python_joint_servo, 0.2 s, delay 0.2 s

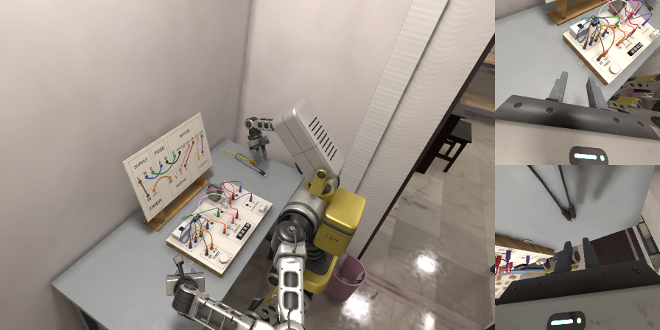R joints 86 46 -111 45 116 -110 16, 414 -416 934, -61 22 -76, -34 -94 0, 21. L joints 92 119 -101 117 130 -56 -69, 309 397 1018, 48 -58 -66, -77 -64 0, 36. Torso joints 452. Base. Camera -45 828 1960, 31 -71 -63, -86 -49 12
right.servo_j([1.492, 0.810, -1.932, 0.779, 2.031, -1.917, 0.282])
right.gripper.move(0.021)
left.servo_j([1.606, 2.073, -1.766, 2.046, 2.267, -0.979, -1.201])
left.gripper.move(0.036)
torso.move(0.452)
base.move(0.000, 0.000, 0.000)

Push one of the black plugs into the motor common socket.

right.servo_j([1.329, 0.624, -1.912, 0.413, 2.006, -1.897, 0.089])
